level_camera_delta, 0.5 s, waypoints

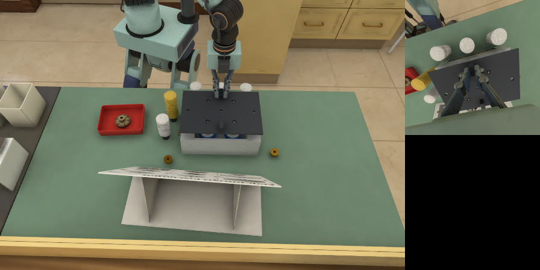R 59 703 644, 0 100 -1, 100 0 -3, 13. Camera 858, 0 83 56, 100 0 0

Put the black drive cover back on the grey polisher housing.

R500512500499500500487
